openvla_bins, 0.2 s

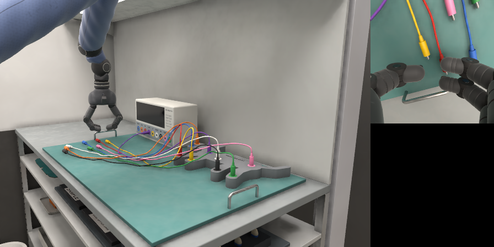R -345 27 1274, -3 97 25, -96 4 -28, 20, tips 0 -22 159, 15 20 160, -15 21 160. Base. Camera 1230, 0 -98 -19

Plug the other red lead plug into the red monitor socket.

117 139 130 130 87 121 34 128 128 128 128 128 128 128 128 128 128 128 128
